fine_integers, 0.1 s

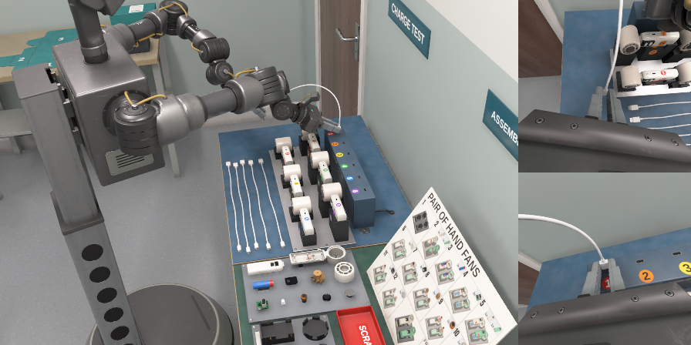R 738 -60 124, 81 -28 -52, -33 -94 -1, 15. L 567 148 136, 57 -26 -78, -55 -82 -13, 10. Base. Camera -126 -1417 1105, 32 75 -58, 90 -44 -8
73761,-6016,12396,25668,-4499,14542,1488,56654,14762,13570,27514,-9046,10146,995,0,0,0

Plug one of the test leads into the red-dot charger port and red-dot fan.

73709,-6037,11111,25885,-4496,14169,0,56817,14761,13471,27519,-9041,10118,0,19,0,-6
